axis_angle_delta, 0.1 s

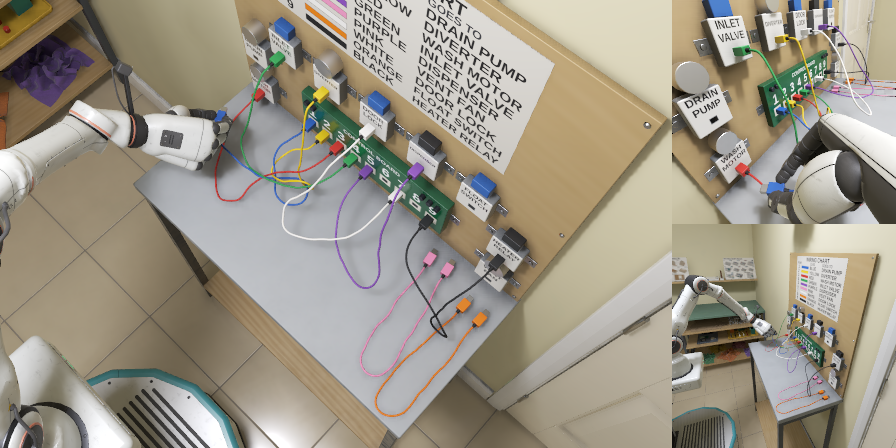R 733 265 97, 64 25 -73, 34 -94 -2, 3, tips 21 50 177, 22 83 178, 10 64 89, -14 61 79, -31 60 72. Base. Camera 362 -459 1368, 27 27 -92, 69 -72 -1

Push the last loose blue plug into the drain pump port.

position: 1.8 0.2 2.3; rotation: -0.03 -0.04 -1.00 9.0; gripper: 0.0; thumb: 0.2 2.0 -0.6; index: 0.3 -2.0 -0.7; middle: 0.0 0.0 0.0; ring: 0.0 0.0 0.0; little: 0.1 0.0 0.0
base: 0.0 0.0 0.0
